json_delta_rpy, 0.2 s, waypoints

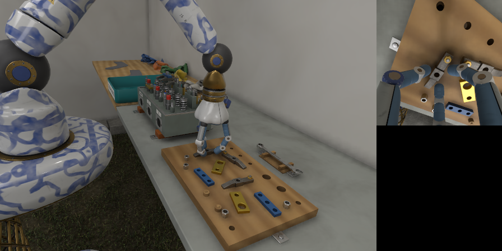R 480 -78 21, -1 0 -100, 0 -100 0, 33, tips 0 -24 147, 21 12 147, -21 12 147. Base. Camera 163 -577 354, 41 82 -41, 90 -43 4

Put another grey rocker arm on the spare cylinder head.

{"arm": {"position": {"x": 0.1, "y": 0.1, "z": -3.2}, "thumb": {"thumb_x": 0.0, "thumb_y": 0.0, "thumb_z": -0.7}, "index": {"index_x": 0.9, "index_y": -0.6, "index_z": 0.0}, "middle": {"middle_x": 0.0, "middle_y": 0.1, "middle_z": -0.1}}, "base": {"forward": -0.1, "left": 0.1, "turn_left": 0.0}}
